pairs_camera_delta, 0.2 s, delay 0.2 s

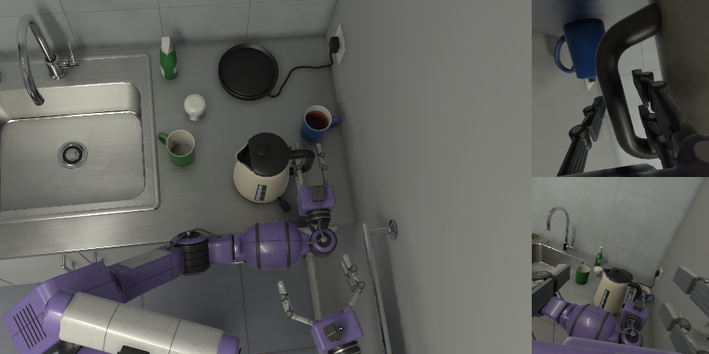R 96 194 1249, -34 -87 36, 94 -33 10, 128. L 114 -65 1610, -13 -95 29, -99 11 -8, 46. Camera 1621, 8 -30 -95

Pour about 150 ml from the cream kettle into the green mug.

R: position x=+0 y=+0 z=+0 | L: position x=-2 y=-15 z=+5 rotation rx=+0.0 ry=+0.1 rz=+0.1
